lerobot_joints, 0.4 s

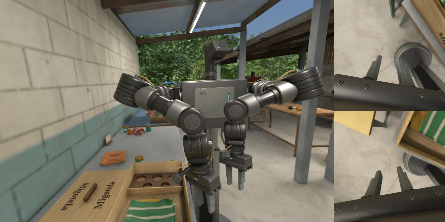R joints 104 23 -119 102 -57 7 45, 532 -158 195, 3 13 -99, -83 -55 -10, 36. L joints 101 -4 -109 106 -70 -3 143, 441 -19 196, 13 -2 -99, -83 -55 -10, 37. Torso joints 818. Base. Camera 978 -276 602, -98 2 -19, 3 100 -5
{"right_j1.pos": 103.9, "right_j2.pos": 23.2, "right_j3.pos": -119.5, "right_j4.pos": 102.2, "right_j5.pos": -56.6, "right_j6.pos": 7.2, "right_j7.pos": 44.7, "right_grip.pos": 32, "left_j1.pos": 100.6, "left_j2.pos": -4.3, "left_j3.pos": -108.8, "left_j4.pos": 106.1, "left_j5.pos": -69.9, "left_j6.pos": -2.7, "left_j7.pos": 142.6, "left_grip.pos": 33, "t1.pos": 818.4, "forward.pos": 0.0, "left.pos": 0.0, "turn_left.pos": 0.0}

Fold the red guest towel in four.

{"right_j1.pos": 104.1, "right_j2.pos": 23.3, "right_j3.pos": -119.3, "right_j4.pos": 102.8, "right_j5.pos": -56.7, "right_j6.pos": 7.0, "right_j7.pos": 45.1, "right_grip.pos": 32, "left_j1.pos": 100.7, "left_j2.pos": -4.3, "left_j3.pos": -108.6, "left_j4.pos": 106.5, "left_j5.pos": -70.0, "left_j6.pos": -2.8, "left_j7.pos": 143.0, "left_grip.pos": 33, "t1.pos": 818.4, "forward.pos": -67.1, "left.pos": 0.0, "turn_left.pos": 0.0}
